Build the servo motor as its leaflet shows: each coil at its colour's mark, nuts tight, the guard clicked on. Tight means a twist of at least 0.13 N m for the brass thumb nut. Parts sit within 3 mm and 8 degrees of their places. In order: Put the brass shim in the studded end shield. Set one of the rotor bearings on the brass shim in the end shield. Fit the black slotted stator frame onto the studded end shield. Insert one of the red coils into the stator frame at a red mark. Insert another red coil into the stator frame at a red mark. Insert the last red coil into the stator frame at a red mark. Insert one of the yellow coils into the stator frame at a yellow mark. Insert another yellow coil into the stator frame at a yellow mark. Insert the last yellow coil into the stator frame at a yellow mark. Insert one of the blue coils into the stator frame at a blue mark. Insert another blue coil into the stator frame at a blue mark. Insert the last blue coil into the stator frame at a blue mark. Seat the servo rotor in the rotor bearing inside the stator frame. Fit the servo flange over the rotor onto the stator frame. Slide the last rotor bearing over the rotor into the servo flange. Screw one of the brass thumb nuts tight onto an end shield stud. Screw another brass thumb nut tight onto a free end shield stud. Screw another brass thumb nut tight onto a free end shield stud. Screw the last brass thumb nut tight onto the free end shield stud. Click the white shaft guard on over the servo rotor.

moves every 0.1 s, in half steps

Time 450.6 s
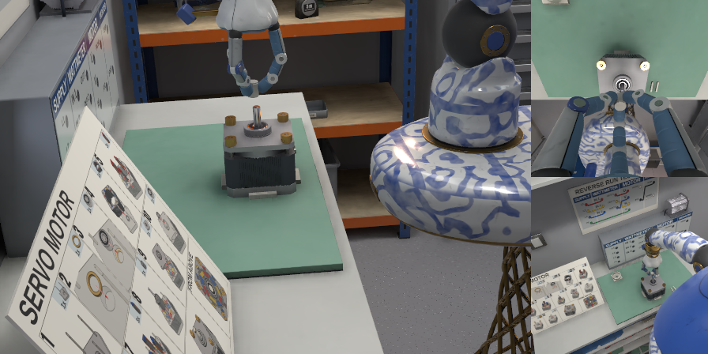C526 R489601545499600500544501590012t500488646i512507646m486508646e563503549

R513508514t500508496i490494494m509495495
Rt500506497i492495496m507496497
hold
hold
R495504497502500501500
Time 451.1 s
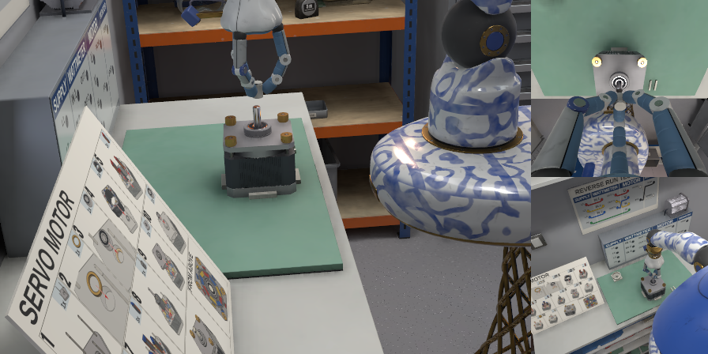C526 R490602546499600500544500590012t500488646i512507646m486508646e563503550

R493508496503500502500
R495512497
R498514499
R500514500
R500510500
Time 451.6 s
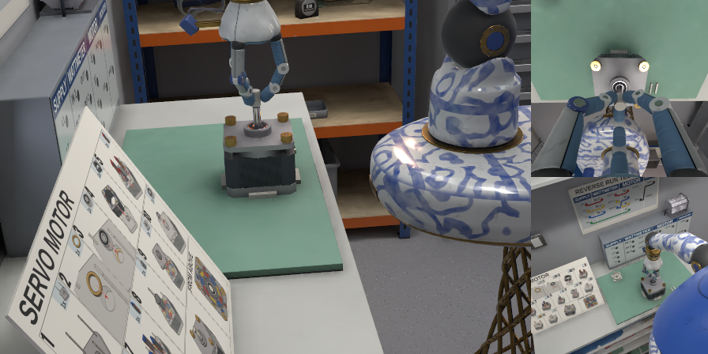C526 R489605545499600502544499590012t500488646i512507646m486508646e561504549

R500508500
R500508500
hold
Rt500507497m508495496
hold
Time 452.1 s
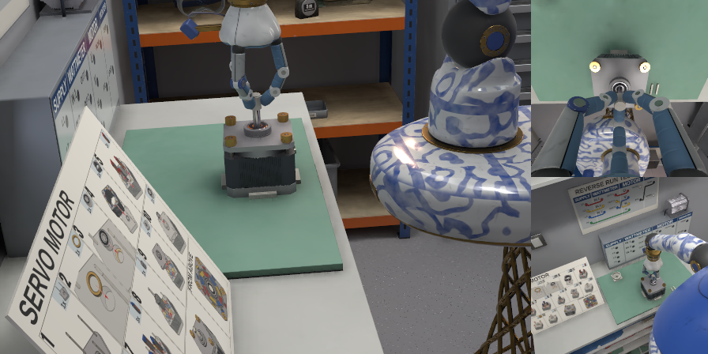C526 R489606545499600502544499590012t500488646i512507646m486508646e561504549

R500500500
R500502500t500508496i490493494m510494495
R500508500t500514492i482489488m518490489
R500514500t500519488i477486483m523487484
R501514503t500519489m523487484
R502512504498500499500i477486484
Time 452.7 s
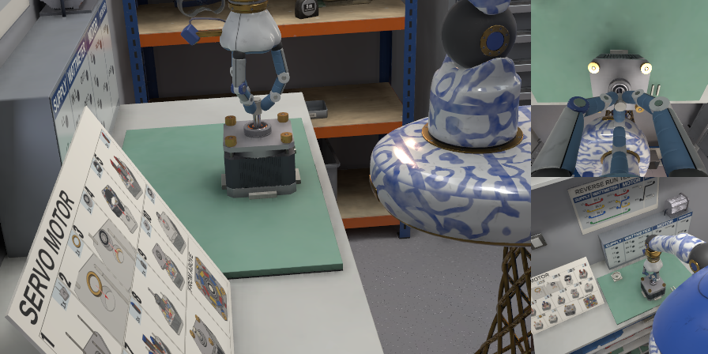C526 R489609545499600502544499590011t500489645i511506646m486508645e560504549

R504510505m523487484
R504508505497500501500
R505506503t500521487i474487481m526486481
R505506503t500523485i471485478m529484479
R503510502t500526482i468484474m531483475
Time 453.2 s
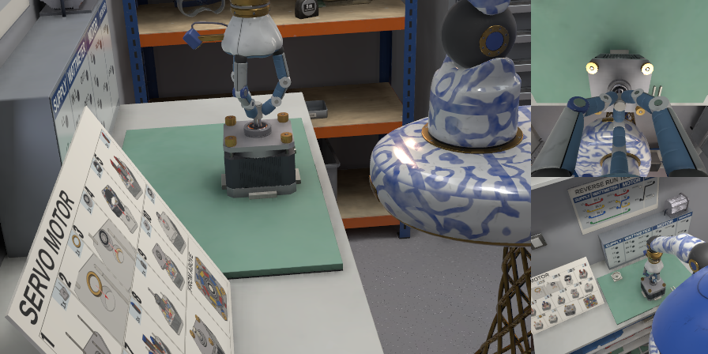C526 R490611546498600500544501590010t500489646i512505646m486507645e559504549

R503512502t500526483m531483476
R505514503i468485475
R504518505
R504522505i468484474
R505524503
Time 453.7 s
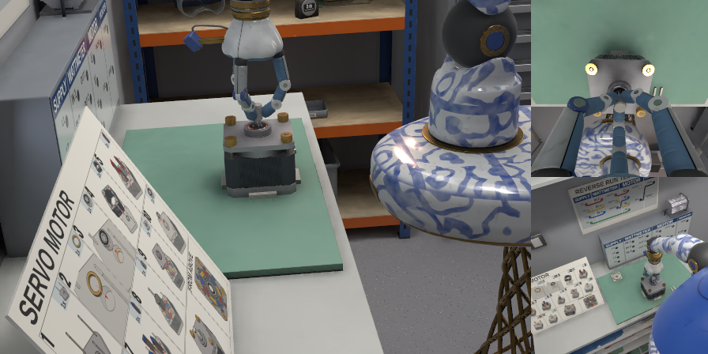C526 R489612546498600500544501590009t500489645i511503645m487507644e558504549

hold
hold
R504520505
hold
hold
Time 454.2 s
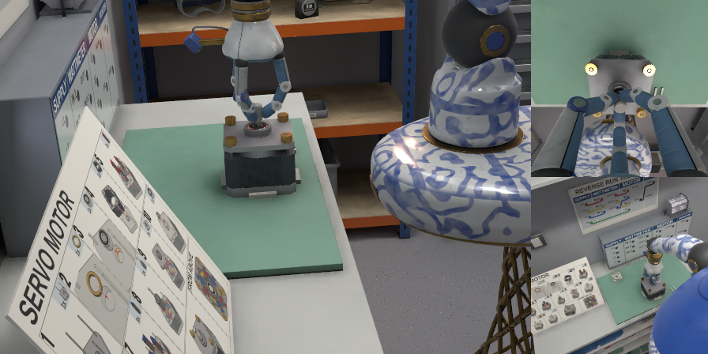C526 R490612545498600500544501590009t500489645i512502645m487507644e558504549

R504510505
R504500505
R504498505
R504494505
R504492505
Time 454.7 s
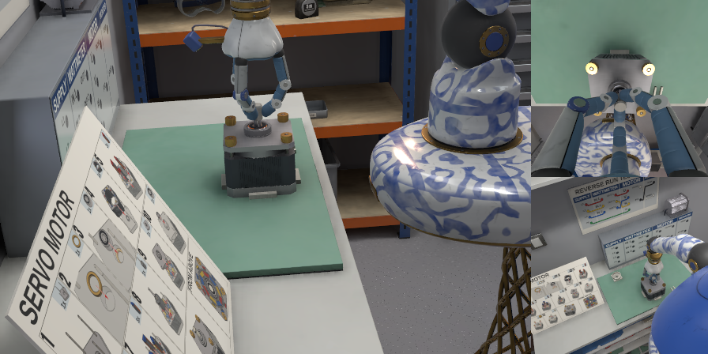C526 R490611546498600500544501590010t500489645i512502645m487507644e559504549

R502490504
hold
hold
hold
hold
